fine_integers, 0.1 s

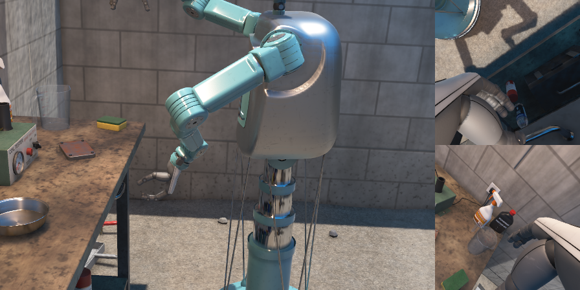R 534 -190 599, 0 0 -100, 100 0 0, 96, tips 15 -12 123, 21 106 124, 4 106 125. L 444 127 61, 96 11 -27, 25 15 96, 35, tips 15 -22 124, 21 -72 125, 4 -72 125. Camera 214 1714 799, 0 -94 -34, -100 -2 5
53416,-19034,59901,22211,22215,-10,9600,1501,-1199,12308,2122,10562,12426,403,10632,12533,44354,12670,6120,12311,15589,10720,3527,1477,-2169,12394,2104,-7192,12498,422,-7200,12508

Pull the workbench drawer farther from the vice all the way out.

53417,-19054,59877,22211,22214,-13,9600,1500,-1198,12309,2123,10560,12426,403,10630,12534,45811,12163,5012,13651,14331,10734,3532,1504,-2226,12409,2101,-7209,12500,425,-7220,12514
